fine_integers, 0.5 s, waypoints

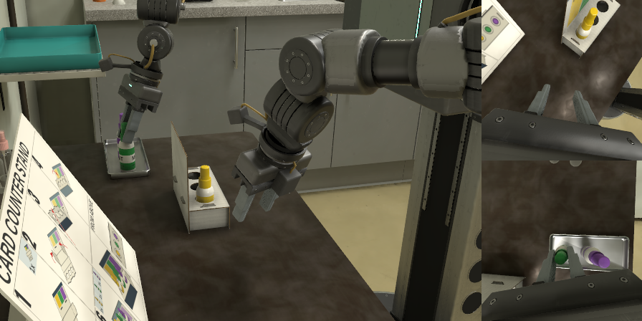R 610 -241 836, 37 4 -93, 11 -99 0, 22. L 504 190 859, 12 -39 -91, -96 -28 0, 45. Camera 860 949 1315, -37 -84 -41, -92 39 2
60952,-24068,83613,-30591,-1713,-5923,2187,50415,19016,85887,22837,-17055,4907,4546

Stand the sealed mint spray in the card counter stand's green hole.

56830,-21610,87565,-30583,-1710,-5927,1596,50425,19012,85884,22837,-17056,4906,4547
